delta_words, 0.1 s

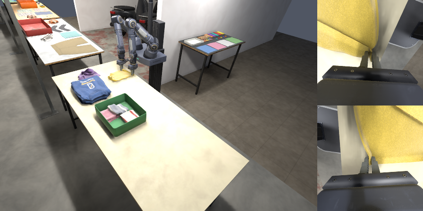R -363 1031 1850, -4 100 -6, -57 -7 -82, 8. L -221 1028 1754, -5 100 -5, 63 7 78, 11. Base. Camera 1045, 5 64 76, 100 -8 0

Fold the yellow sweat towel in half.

R down 3 away 1 tipaway 0 open 1 L right 1 down 4 close 3 B500500500
